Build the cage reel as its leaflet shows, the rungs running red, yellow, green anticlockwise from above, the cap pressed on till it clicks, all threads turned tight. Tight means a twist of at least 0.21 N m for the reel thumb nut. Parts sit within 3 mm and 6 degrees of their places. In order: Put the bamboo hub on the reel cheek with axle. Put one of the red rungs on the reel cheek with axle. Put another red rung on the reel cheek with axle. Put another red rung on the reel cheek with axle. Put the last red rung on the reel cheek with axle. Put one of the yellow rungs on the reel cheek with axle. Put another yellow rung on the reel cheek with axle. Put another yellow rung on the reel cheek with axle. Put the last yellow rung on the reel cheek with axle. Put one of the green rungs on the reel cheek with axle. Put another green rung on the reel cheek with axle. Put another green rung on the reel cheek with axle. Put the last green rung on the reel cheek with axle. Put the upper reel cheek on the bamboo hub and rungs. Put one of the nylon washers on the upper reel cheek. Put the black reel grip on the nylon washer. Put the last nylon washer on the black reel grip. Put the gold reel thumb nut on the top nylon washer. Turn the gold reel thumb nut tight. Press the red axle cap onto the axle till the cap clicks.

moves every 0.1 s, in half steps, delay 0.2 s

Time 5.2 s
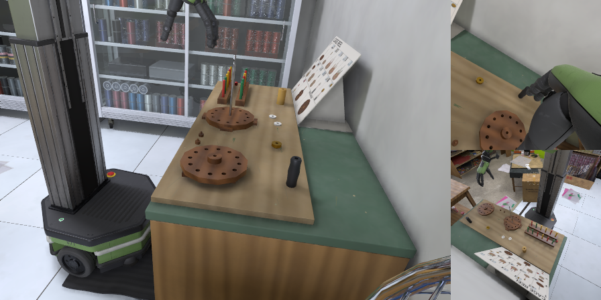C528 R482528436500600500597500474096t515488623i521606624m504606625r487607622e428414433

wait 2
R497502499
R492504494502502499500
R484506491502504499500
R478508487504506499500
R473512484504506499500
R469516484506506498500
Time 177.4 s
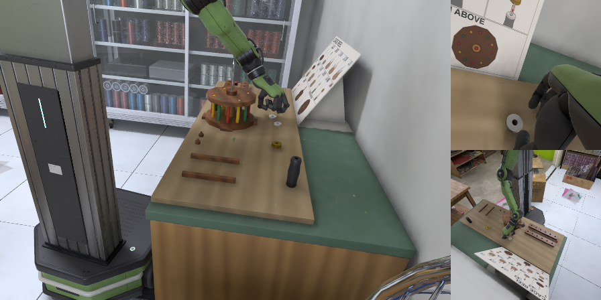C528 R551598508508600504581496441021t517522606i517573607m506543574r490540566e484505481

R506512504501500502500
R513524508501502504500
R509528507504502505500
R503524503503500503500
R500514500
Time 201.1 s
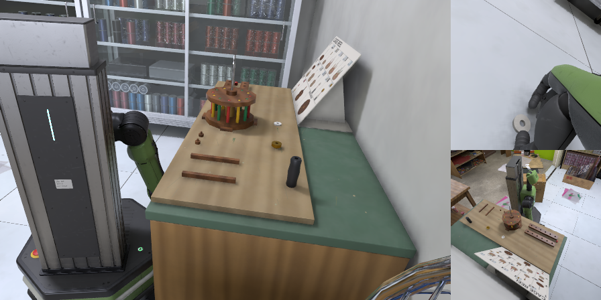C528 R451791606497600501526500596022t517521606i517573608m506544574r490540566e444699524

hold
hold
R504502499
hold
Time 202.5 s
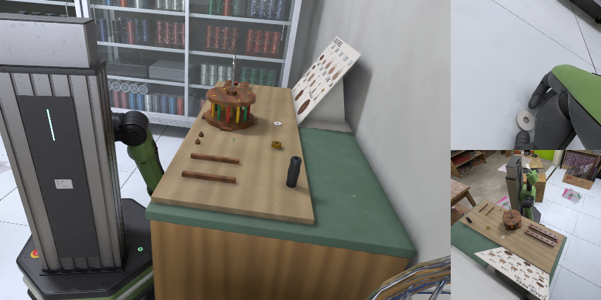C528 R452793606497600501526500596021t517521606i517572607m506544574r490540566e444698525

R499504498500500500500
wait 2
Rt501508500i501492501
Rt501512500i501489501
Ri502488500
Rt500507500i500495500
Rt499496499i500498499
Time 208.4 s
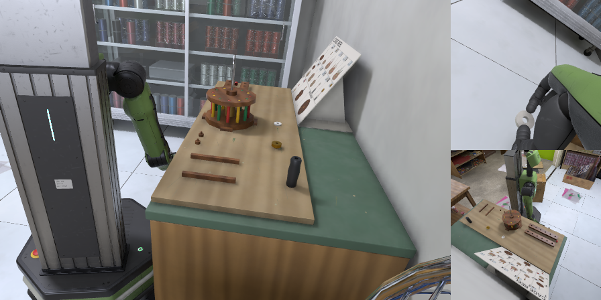C528 R452741606497600501527500596011t518528606i518564608m506545565r490542558e445653520

R500460500e501458502
R500456500e499458498
R500456500e500458500
R500456500e500458500
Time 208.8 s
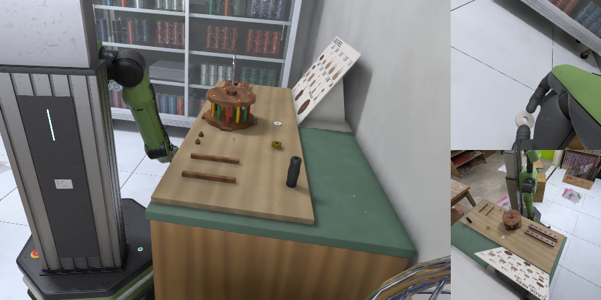C528 R451732606497600501527500596011t518528606i518564608m506545565r490542558e445643520

R500458500e500458500
R500458500t499501499i501495498e500458500
R500460500e501458502
R500458500e500458500
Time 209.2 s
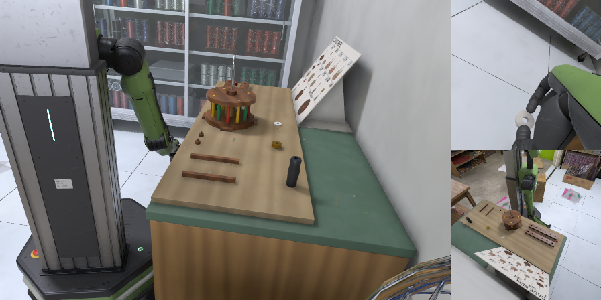C528 R452723606497600501527500596011t518528606i518564608m506545565r490542558e445634520

R500458500e500458500
R500458500e500458500
R500458500e500458500
R500456500e500458500
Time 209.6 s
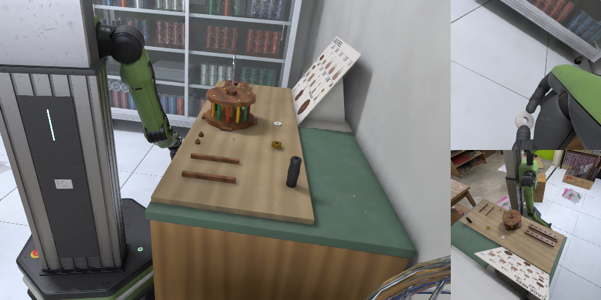C528 R452714606497600501527500596011t518528607i518563608m506545565r490542558e445625520

R500458500e500458500
R500458500e500458500
R500458500e500458500
R500458500e500458500
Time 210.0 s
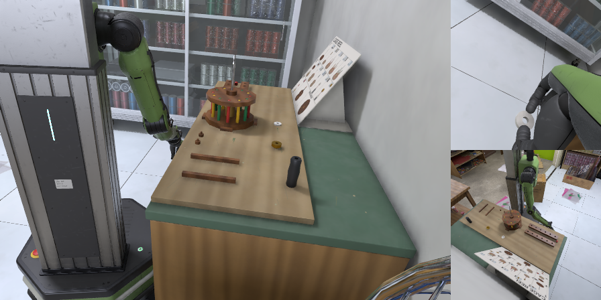C528 R452704606497600501527500596011t518528607i518563608m506545565r490542558e445616520

R500458500e500458500
R500460500e501458502
R500464500e499458504
R500468500e496458508
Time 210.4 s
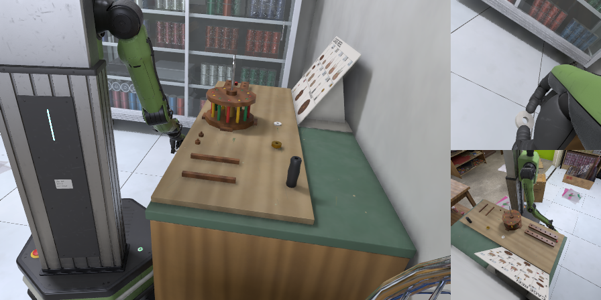C528 R452695606497600501527500596011t518528607i518563608m506545565r490542558e445607520

R500474500e496464508
R500482500e499476504
R500488500e500488500
hold
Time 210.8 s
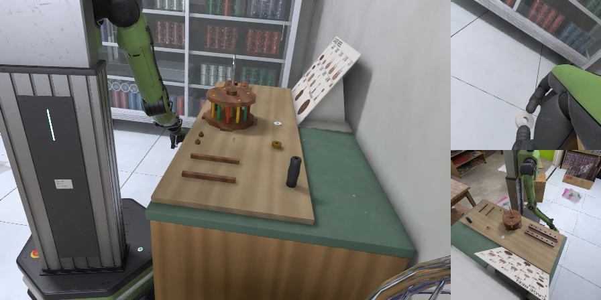C528 R452690606497600501527500596011t518528607i518563608m506545565r490542558e445599522

hold
hold
R500496500
R500492500e500492500
R500484500e500482500
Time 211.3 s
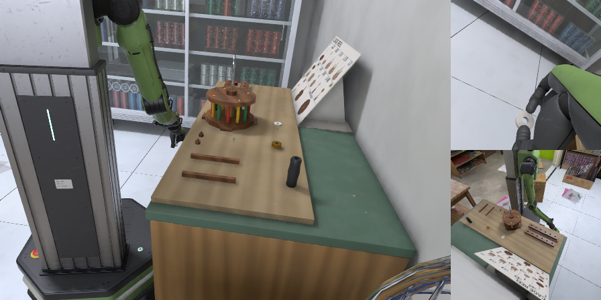C528 R452689606497600501526500596011t518528607i518563608m506545565r490542558e445599522

R500474500e500474500
R500466500e500466500
R500458500e500460500
R500452500e501458496
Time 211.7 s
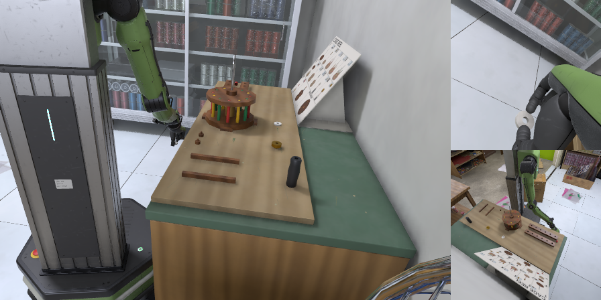C528 R452685606497600501526500596011t518528607i518563608m506545565r490542558e445594522

R500446500e503460490
R499452498e502460493
R500458500e499458498
R500460500e500458500
